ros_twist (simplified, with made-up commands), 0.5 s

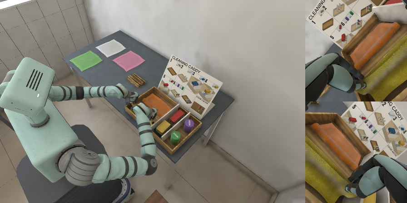R 521 -98 888, -2 0 -100, 100 -1 -2, 2, tips 13 22 104, 18 37 104, 4 36 104. L 523 77 889, -2 0 -100, -100 1 2, 2, tips 13 -26 105, 18 -41 105, 3 -42 106. Base. Camera 85 -566 1858, 43 45 -78, 73 -69 0

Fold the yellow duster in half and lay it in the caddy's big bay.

right_twist: {linear: {x: 0.058, y: 0.000, z: -0.046}, angular: {x: 0.00, y: 0.07, z: 0.01}}
right_gripper: {position: 0.000}
right_thumb: {thumb_x: 0.000, thumb_y: 0.000, thumb_z: 0.000}
right_index: {index_x: 0.000, index_y: 0.000, index_z: 0.000}
right_middle: {middle_x: 0.000, middle_y: 0.000, middle_z: 0.000}
left_twist: {linear: {x: 0.058, y: -0.001, z: -0.047}, angular: {x: 0.00, y: 0.07, z: 0.00}}
left_gripper: {position: 0.000}
left_thumb: {thumb_x: 0.000, thumb_y: 0.000, thumb_z: 0.000}
left_index: {index_x: 0.000, index_y: 0.000, index_z: 0.000}
left_middle: {middle_x: 0.000, middle_y: 0.000, middle_z: 0.000}
cmd_vel: {linear: {x: 0.000, y: 0.000}, angular: {z: 0.000}}
